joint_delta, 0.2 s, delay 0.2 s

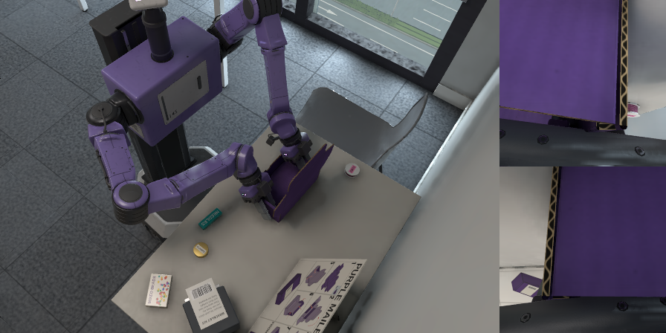R joints 95 31 77 112 -104 -96 114, 547 -65 26, 66 -7 -74, -3 99 -13, 25. L joints 148 -3 18 120 -110 -22 135, 539 139 22, 62 2 -79, -6 100 -1, 14. Torso joints 614. Base. Camera 868 -528 1230, -34 39 -86, 74 67 1

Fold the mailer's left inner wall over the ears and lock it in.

R490496489497468507509500 L474477508493476422547511 T498 B500500500
